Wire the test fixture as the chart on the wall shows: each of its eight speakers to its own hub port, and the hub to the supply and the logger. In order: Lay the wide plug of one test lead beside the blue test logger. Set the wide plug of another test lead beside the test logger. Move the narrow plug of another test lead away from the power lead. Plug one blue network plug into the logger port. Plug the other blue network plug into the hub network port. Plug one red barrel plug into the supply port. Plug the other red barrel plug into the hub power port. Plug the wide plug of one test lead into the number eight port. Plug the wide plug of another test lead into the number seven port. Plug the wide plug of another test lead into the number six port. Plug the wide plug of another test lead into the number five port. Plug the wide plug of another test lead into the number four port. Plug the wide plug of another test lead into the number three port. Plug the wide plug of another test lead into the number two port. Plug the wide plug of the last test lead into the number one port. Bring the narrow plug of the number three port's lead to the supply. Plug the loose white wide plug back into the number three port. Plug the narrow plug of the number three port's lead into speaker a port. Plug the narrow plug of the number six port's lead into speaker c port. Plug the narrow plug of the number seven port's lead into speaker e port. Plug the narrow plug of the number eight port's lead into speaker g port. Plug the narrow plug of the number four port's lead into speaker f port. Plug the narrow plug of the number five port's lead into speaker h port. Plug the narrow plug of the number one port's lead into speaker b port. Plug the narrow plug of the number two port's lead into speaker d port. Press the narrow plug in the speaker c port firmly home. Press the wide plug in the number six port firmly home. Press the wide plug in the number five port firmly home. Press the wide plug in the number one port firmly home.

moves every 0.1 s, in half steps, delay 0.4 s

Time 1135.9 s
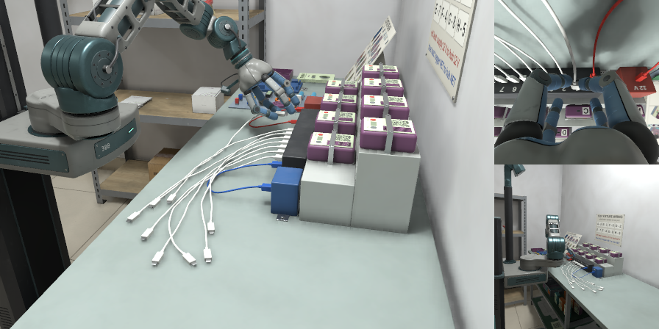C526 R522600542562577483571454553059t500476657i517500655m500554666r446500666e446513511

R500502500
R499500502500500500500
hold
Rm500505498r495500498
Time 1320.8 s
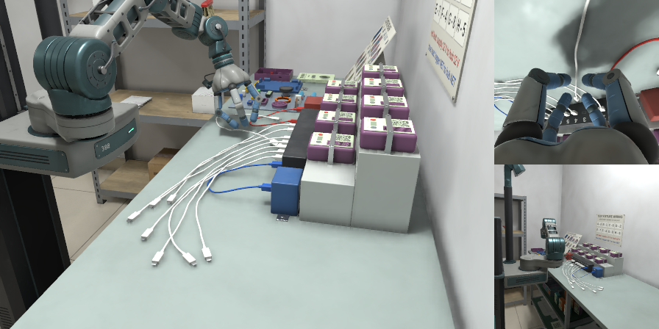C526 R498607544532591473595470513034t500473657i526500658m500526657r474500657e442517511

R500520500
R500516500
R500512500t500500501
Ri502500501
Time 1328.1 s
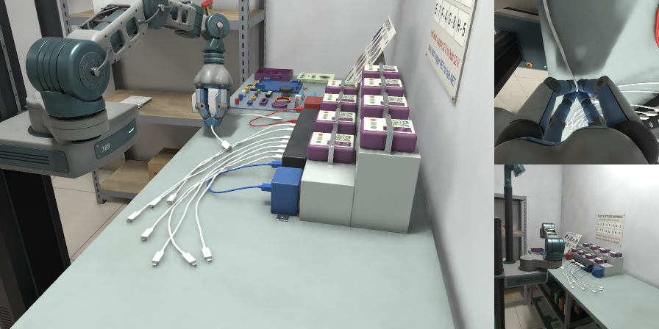C526 R476607544497594467563476426001t500491658i511500658m500511659r489500660e441526512

R494460504511500501500
R494466504509500500500
R495474504507500499500
R497484501
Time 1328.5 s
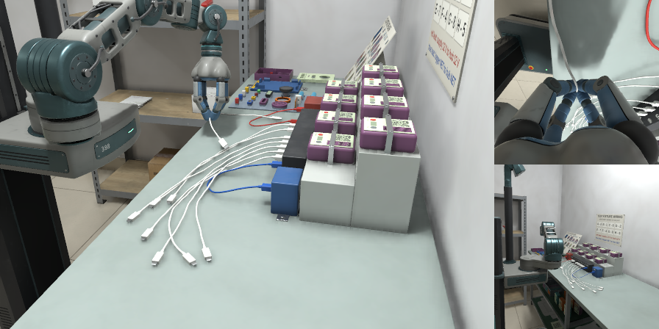C526 R475601545497596472563480425001t500491658i511500658m500511659r489500660e438523509

R498492499
hold
hold
hold
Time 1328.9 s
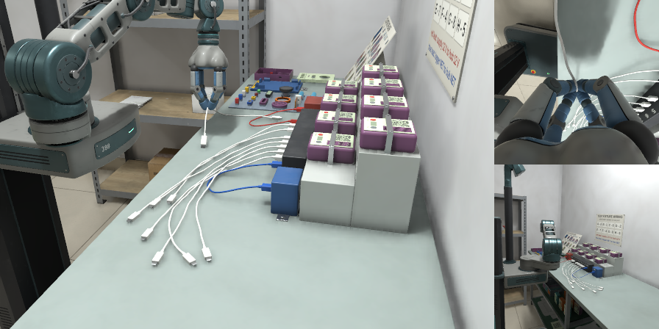C526 R473593546498598479563485424001t500491658i511500658m500511659r489500660e435520505

hold
hold
hold
hold
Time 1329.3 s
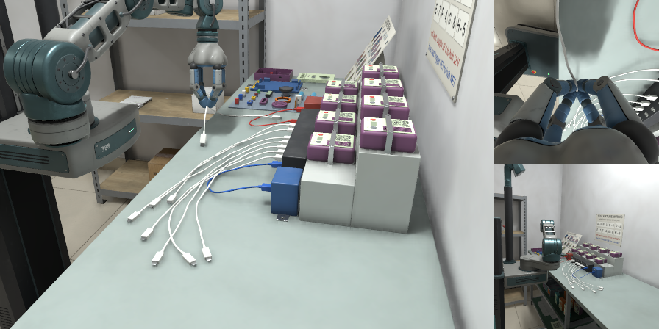C526 R473593546498598479563485424001t500491658i511500658m500511659r489500660e435520505

hold
hold
R502504501
R502510501
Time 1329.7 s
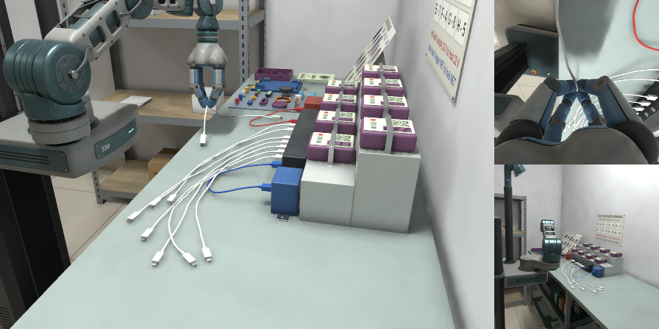C526 R473593546498598479563485424001t500491658i511500658m500511659r489500660e435520505

R503520499
R502528501
R504534502
R505534503
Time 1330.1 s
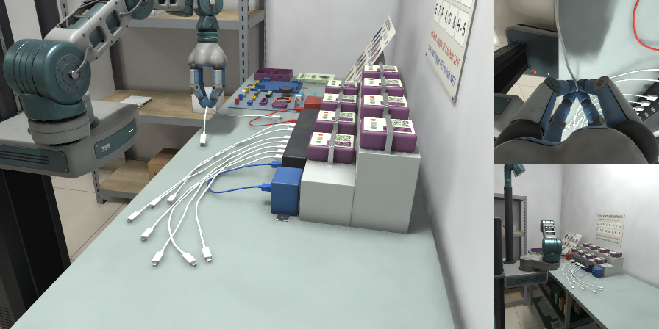C526 R473593546498598479563485424001t500491658i511500658m500511659r489500660e435520505

R503532504496500500500
R503530504493500501500
R504532506491500500500
R504530506491500500500
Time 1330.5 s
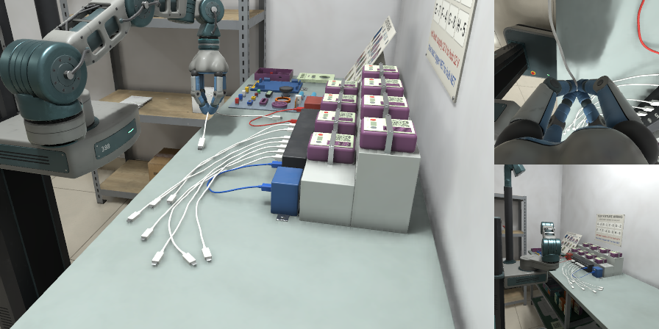C526 R474600547497598479563485424001t500491658i511500658m500511659r489500660e435526506

R503528508488500501500
R504528506488500501500
R504526506491500500500
R502522505491500500500
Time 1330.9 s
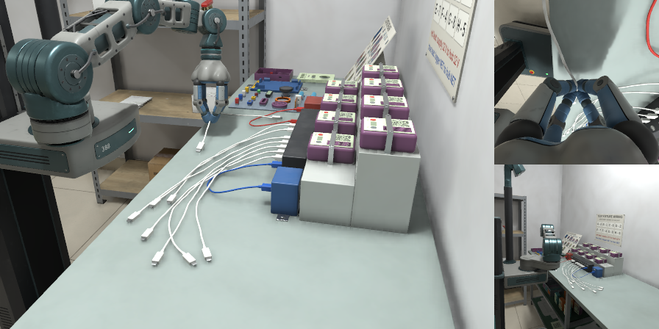C526 R475606547497596474563481425001t500491658i511500658m500511659r489500660e438529510

R503518504493500501500
R503512504496500500500
R500504500
hold
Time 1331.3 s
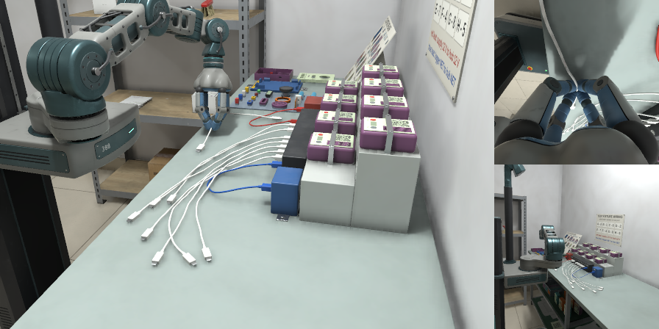C526 R475611549497594467563477426001t500491658i511500658m500511659r489500660e441531515

hold
hold
Rt500495499i504500500m500504500r496500500
hold
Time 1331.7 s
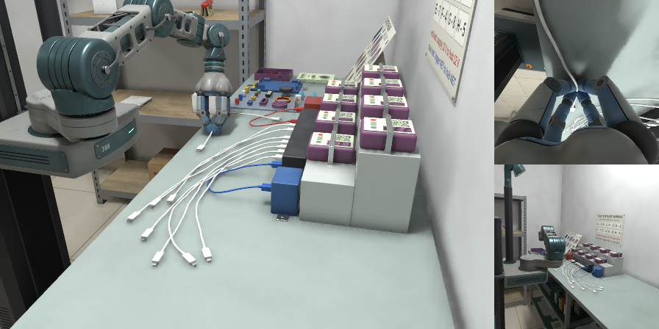C526 R475614549496593463563474427001t500491658i511500658m500511659r489500660e443532518

Rt500495499i504500500m500504500r496500500
Rt500495499i504500500m500504500r496500500
Rt500494499i504500500m500504500r496500500
Rt500493501i504500500m500504500r496500500
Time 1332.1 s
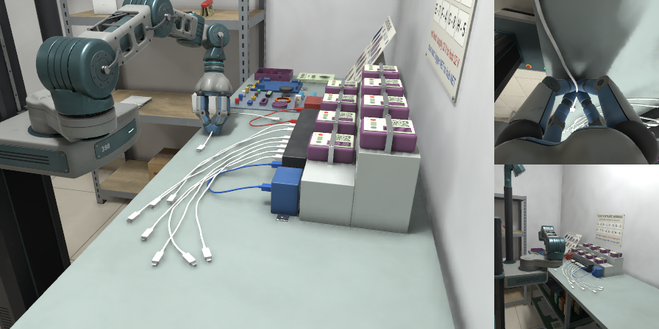C526 R475614549497593464563474427005t500488658i513500658m500513659r487500660e443532518

Rt500493501i504500500m500504500r496500500
Rt500491502i504500500m500504500r496500500
R500502500t500489503i504500500m500504500r496500500
Rt500488503i504500500m500504500r496500500
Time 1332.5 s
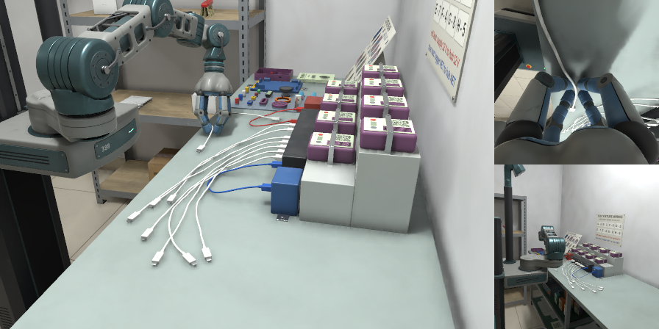C526 R475614549497593464563474427017t500481656i516500657m500518659r482500660e443532518

Rt500487504i505500501m500504500r496500500
Rt500487504i503500500m500503499r496500499
Rt500490504i502500500m500501499
R497504501t500502501m500499499r501500498
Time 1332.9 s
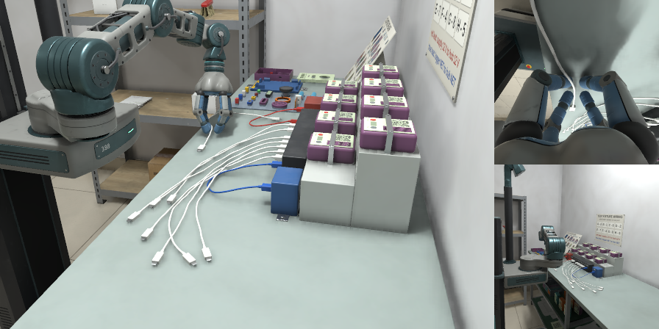C526 R476614549497593464563474427028t500476657i521500657m500523659r477500660e443531518

R497500501t500502500m500499499
R499490497
R501478494
R499470488497500501500
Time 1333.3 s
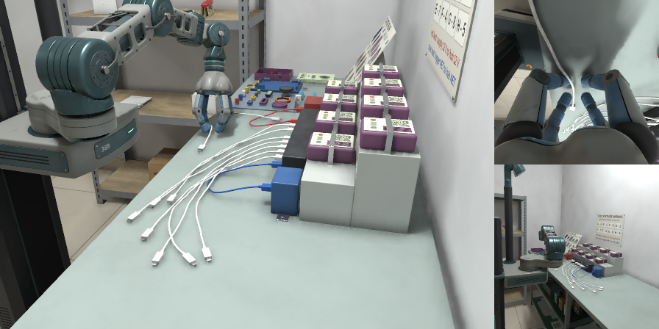C526 R476613549496593464563474427031t500475658i524500657m500525658r474500659e443531518

R496466478
R494466463496500500500
R493466452496500500500
R493470447495500502500
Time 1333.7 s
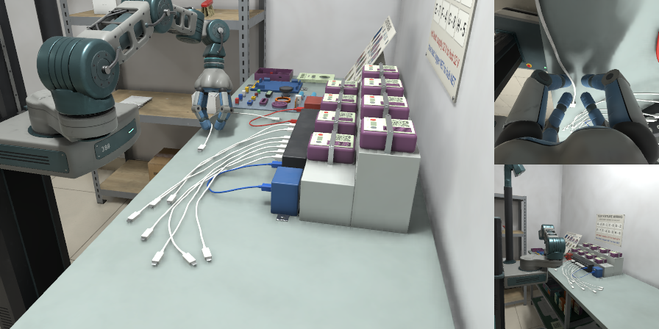C526 R475609548496593463563474427029t500476657i524500657m500524657r475500658e443528517

R492472449495500502500
R494478459496500500500
R497484471496500500500
R497492483
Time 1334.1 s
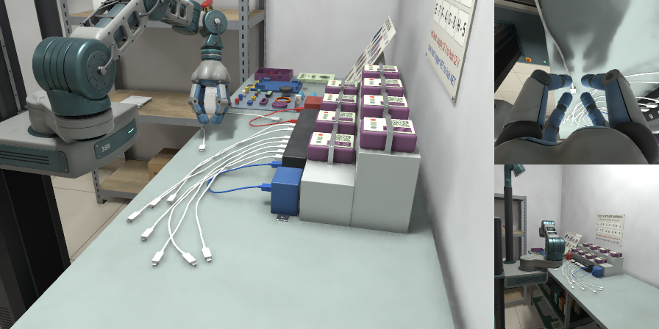C526 R474603540496592461564472428029t500476657i524500657m500524657r475500658e441522514

R499496493
hold
hold
hold
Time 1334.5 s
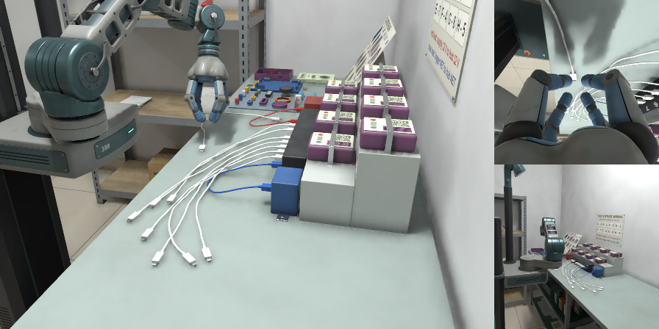C526 R473599532496591459564471429029t500476657i524500657m500524657r475500658e439515508

R496504491
R493506478500498500500
R490508466500494500500
R488510458500492500500e471502474
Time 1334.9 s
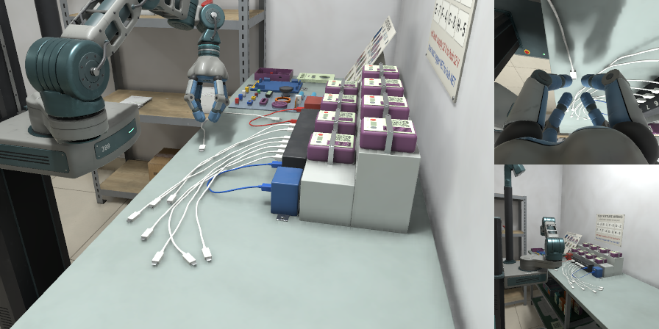C526 R473599532496591458564470429029t500476657i524500657m500524657r475500658e439515508

R488510462499494502500e476500477
R491506473500496500500e484494483
R497504487e492492489
Re499496497
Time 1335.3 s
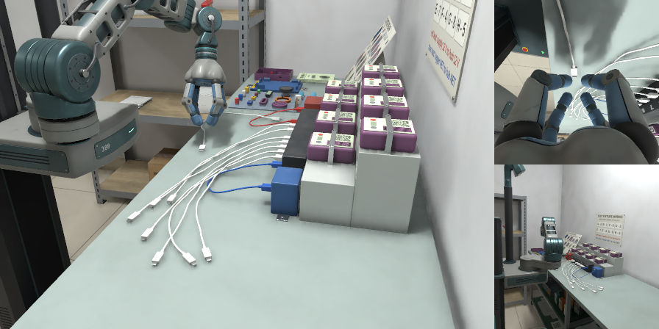C526 R472600526497591458566470431029t500476657i524500657m500524657r475500658e436515505

hold
R500500500
hold
hold
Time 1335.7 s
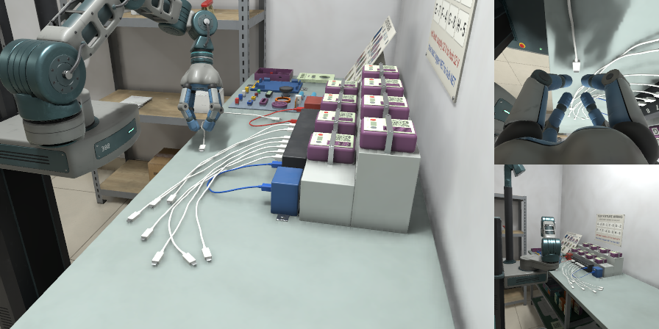C526 R470601522498591458568470433029t500476657i524500657m500524657r475500658e432514501

R501506498499498502500
R501514498498498504500
R501524498499498506500e513508502
R501532498501498507500e516506499
